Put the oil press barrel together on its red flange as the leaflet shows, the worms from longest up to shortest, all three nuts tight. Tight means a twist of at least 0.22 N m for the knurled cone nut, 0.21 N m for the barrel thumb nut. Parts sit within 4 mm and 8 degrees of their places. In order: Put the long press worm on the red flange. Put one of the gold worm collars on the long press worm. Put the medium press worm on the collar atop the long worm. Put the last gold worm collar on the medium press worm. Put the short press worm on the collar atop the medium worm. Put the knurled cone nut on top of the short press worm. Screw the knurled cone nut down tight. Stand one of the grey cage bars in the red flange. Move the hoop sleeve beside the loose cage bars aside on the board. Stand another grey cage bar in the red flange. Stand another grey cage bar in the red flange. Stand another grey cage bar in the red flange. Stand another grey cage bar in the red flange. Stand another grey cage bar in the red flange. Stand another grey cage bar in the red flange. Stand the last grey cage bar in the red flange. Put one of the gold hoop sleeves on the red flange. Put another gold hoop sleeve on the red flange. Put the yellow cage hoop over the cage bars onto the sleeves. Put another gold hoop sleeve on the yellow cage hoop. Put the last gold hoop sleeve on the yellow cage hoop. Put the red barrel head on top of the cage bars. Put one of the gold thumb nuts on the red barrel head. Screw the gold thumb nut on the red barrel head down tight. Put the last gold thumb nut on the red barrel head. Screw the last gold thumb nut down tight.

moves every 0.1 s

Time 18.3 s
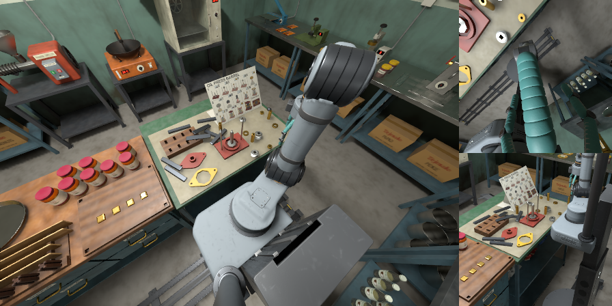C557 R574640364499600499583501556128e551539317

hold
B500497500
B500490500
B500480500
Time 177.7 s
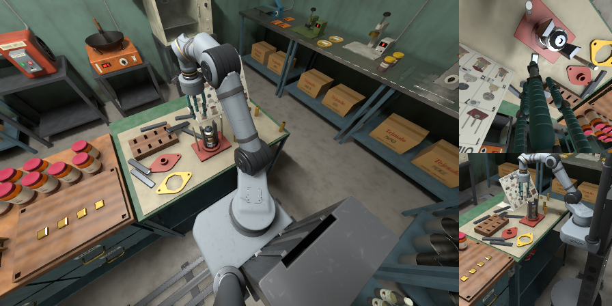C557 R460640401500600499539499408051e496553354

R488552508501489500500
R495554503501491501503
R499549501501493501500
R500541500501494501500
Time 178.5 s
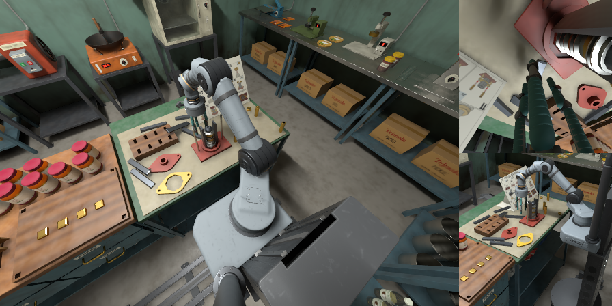C557 R458669402500600500553500415057e490566362

hold
hold
R500500500
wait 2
R494505501
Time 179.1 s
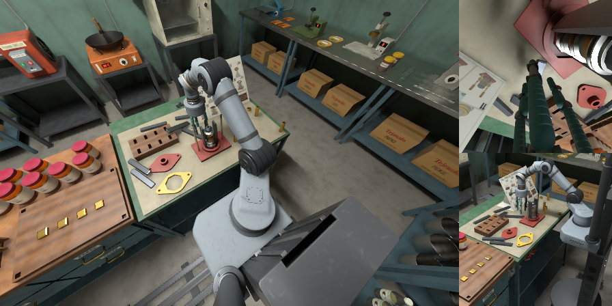C557 R458669402500600500553500415057e491565362

R488511503
R486515504
R488516503
R492514502501499500500
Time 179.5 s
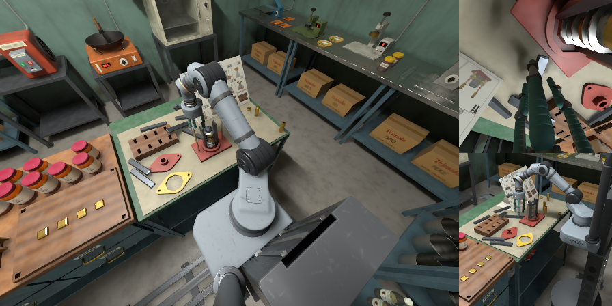C557 R453675403500600500553500415057e486570364

R496512502
R498511501
R499510500
R500506500
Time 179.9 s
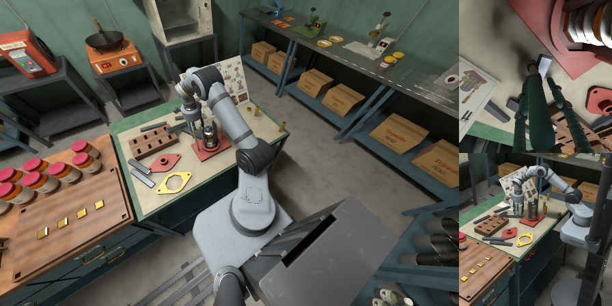C557 R452679404500600500554500416057e484573366

R500502500
hold
R500500500500500500484
hold
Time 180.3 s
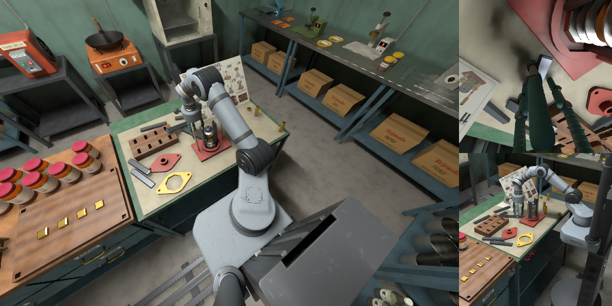C557 R452680404500600500554500416054e484574366

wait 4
R500500500500500500497
hold
hold
hold
